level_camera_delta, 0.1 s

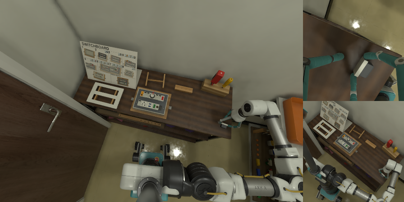R 526 938 198, -2 100 -5, -36 -5 -93, 52, tips 0 -32 200, 29 16 199, -28 16 200. Base. Camera 954, -1 93 36, 100 1 0

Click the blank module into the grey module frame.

R500500500500500500493t500504500i496498500m504498500 B500500500
